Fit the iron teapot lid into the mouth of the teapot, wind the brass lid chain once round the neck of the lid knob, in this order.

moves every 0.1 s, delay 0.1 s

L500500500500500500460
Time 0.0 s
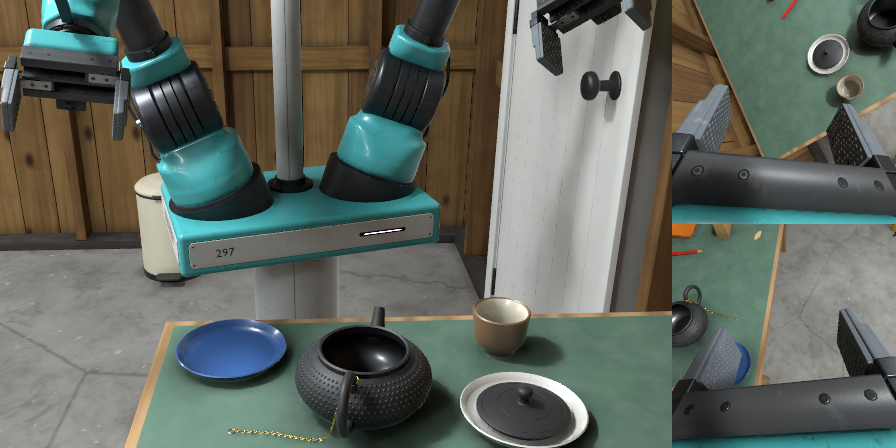C523 R431549437512547413404484478094 L567535456492562422433555551094

L499502498500503496460
L498505496500508490460
L498508494500510487464
L497509494501511486500
L497509494501512486500
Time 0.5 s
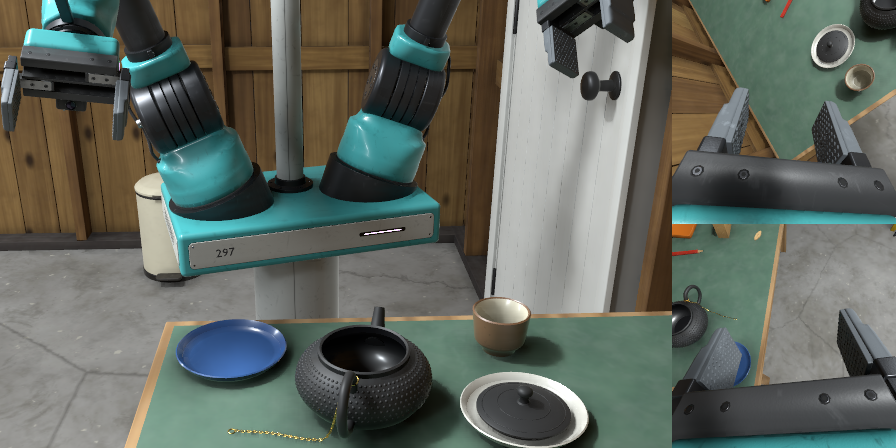C523 R431549437512547413404484478094 L566537454492563423448563558058

L497507494500512486500
L498507495500511486500
L498507495501511486500
L498507495501512486500
L497507495500512486500
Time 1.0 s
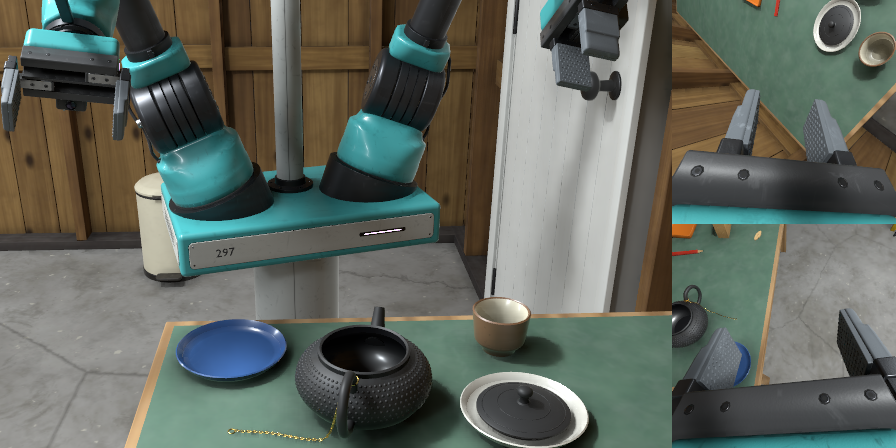C523 R431549437512547413404484478094 L565541451493566426481572566044

L498506495500512486500
L498507495500512486500
L497507495500512486500
L498507495501511487500
L498506495501512487500
